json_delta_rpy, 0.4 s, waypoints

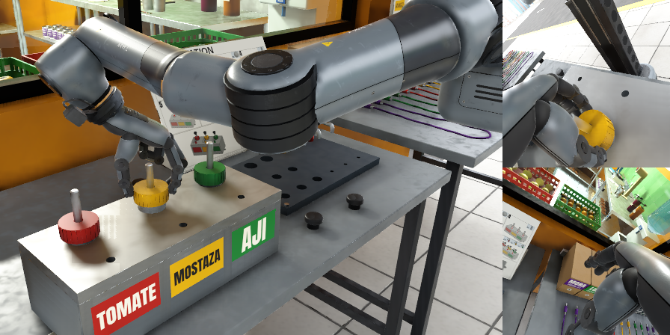R 431 -395 466, -1 0 -100, 90 -43 -1, 96, tips 17 -13 122, 29 106 123, 6 107 125, -18 107 121. L 481 400 159, -1 0 -100, 60 80 0, 50, tips 18 -12 124, 26 -78 125, 6 -77 125, -14 -43 56. Base. Camera -67 907 543, 51 -74 -43, -82 -58 3

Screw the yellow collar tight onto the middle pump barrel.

{"right": {"position": {"x": 1.5, "y": -0.1, "z": -0.3}, "rotation": {"roll": 0.1, "pitch": 0.0, "yaw": 0.0}, "ring": {"ring_x": 0.0, "ring_y": -0.1, "ring_z": 0.0}}, "left": {"position": {"x": -0.9, "y": 0.4, "z": -0.7}, "rotation": {"roll": 0.1, "pitch": 0.0, "yaw": 17.5}, "grip": 0.59, "thumb": {"thumb_x": 0.2, "thumb_y": 4.5, "thumb_z": 0.0}, "index": {"index_x": 0.6, "index_y": -5.4, "index_z": 0.0}, "middle": {"middle_x": 0.0, "middle_y": -6.1, "middle_z": 0.0}, "ring": {"ring_x": 0.0, "ring_y": 0.5, "ring_z": 1.0}}, "base": {"forward": 0.1, "left": 0.0, "turn_left": -0.1}}
